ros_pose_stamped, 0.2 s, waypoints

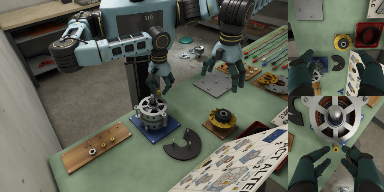R 312 46 123, 0 0 -100, -51 -86 0, 26, tips 18 -22 131, 19 21 131, -19 20 131, -19 -21 131. L 423 241 220, 0 0 -100, 87 49 0, 108, tips 19 62 132, 19 -62 131, -19 -62 131, -19 63 131. Base. Camera 917 -51 611, -76 3 -65, 11 99 -9
right_pose: {position: {x: 0.3119, y: 0.0458, z: 0.1234}, orientation: {x: -0.964, y: 0.267, z: 0.001, w: 0.001}}
right_gripper: {position: 0.0264}
right_thumb: {thumb_x: 0.0183, thumb_y: -0.0215, thumb_z: 0.1310}
right_index: {index_x: 0.0186, index_y: 0.0210, index_z: 0.1307}
right_middle: {middle_x: -0.0186, middle_y: 0.0202, middle_z: 0.1312}
right_ring: {ring_x: -0.0186, ring_y: -0.0206, ring_z: 0.1309}
left_pose: {position: {x: 0.4228, y: 0.2411, z: 0.2198}, orientation: {x: -0.506, y: -0.863, z: -0.001, w: 0.002}}
left_gripper: {position: 0.1083}
left_thumb: {thumb_x: 0.0188, thumb_y: 0.0620, thumb_z: 0.1315}
left_index: {index_x: 0.0186, index_y: -0.0625, index_z: 0.1314}
left_middle: {middle_x: -0.0186, middle_y: -0.0623, middle_z: 0.1311}
left_ring: {ring_x: -0.0186, ring_y: 0.0625, ring_z: 0.1311}
base: {forward: 0.0000, left: 0.0000, turn_left: 0.000}

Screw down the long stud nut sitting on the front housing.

right_pose: {position: {x: 0.3090, y: 0.0340, z: 0.1235}, orientation: {x: -0.997, y: -0.079, z: 0.001, w: 0.000}}
right_gripper: {position: 0.0205}
right_thumb: {thumb_x: 0.0183, thumb_y: -0.0170, thumb_z: 0.1300}
right_index: {index_x: 0.0186, index_y: 0.0154, index_z: 0.1293}
right_middle: {middle_x: -0.0186, middle_y: 0.0132, middle_z: 0.1292}
right_ring: {ring_x: -0.0186, ring_y: -0.0149, ring_z: 0.1295}
left_pose: {position: {x: 0.4228, y: 0.2412, z: 0.2198}, orientation: {x: -0.506, y: -0.863, z: -0.001, w: 0.002}}
left_gripper: {position: 0.1089}
left_thumb: {thumb_x: 0.0188, thumb_y: 0.0623, thumb_z: 0.1314}
left_index: {index_x: 0.0186, index_y: -0.0629, index_z: 0.1312}
left_middle: {middle_x: -0.0186, middle_y: -0.0628, middle_z: 0.1318}
left_ring: {ring_x: -0.0186, ring_y: 0.0629, ring_z: 0.1315}
base: {forward: 0.0001, left: -0.0002, turn_left: 0.000}
